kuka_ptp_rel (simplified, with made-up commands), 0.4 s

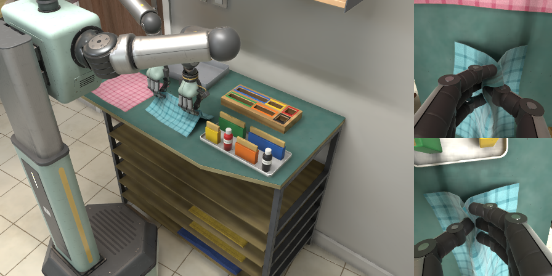R joints 107 56 -122 129 -72 -3 -19, 389 -273 75, -2 -1 -100, -100 1 2, 0, tips 0 -21 142, 23 -8 143, 0 -3 145, -23 -4 142. L joints 103 -6 -111 101 -65 10 17, 389 -93 79, -2 0 -100, 100 0 -2, 0, tips 0 11 144, 23 8 142, 0 -5 148, -23 1 143. Torso joints 770. Base. Camera -532 -1175 1016, 57 51 -64, 66 -75 -1

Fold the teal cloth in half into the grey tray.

R: PTP_REL {A1 1.30, A2 0.73, A3 0.81, A4 1.14, A5 -0.91, A6 0.98, A7 0.58}
L: PTP_REL {A1 0.98, A2 0.36, A3 1.09, A4 1.12, A5 -0.69, A6 0.03, A7 1.32}
